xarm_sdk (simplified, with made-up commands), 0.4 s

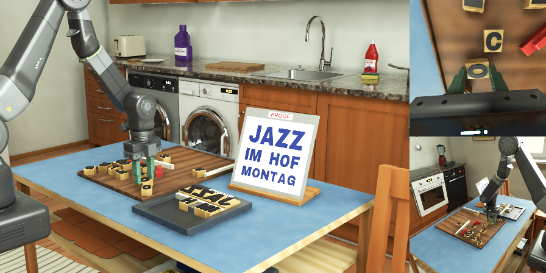R 506 -75 33, 0 0 -100, 100 6 0, 41. Base. Camera -381 -1232 530, 68 69 -25, 71 -71 -1
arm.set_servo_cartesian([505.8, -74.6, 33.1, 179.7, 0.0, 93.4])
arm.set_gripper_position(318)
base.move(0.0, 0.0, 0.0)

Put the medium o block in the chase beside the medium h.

arm.set_servo_cartesian([505.3, -74.6, 47.3, 179.7, 0.0, 93.4])
arm.set_gripper_position(279)
base.move(-0.2, -0.2, 0.0)
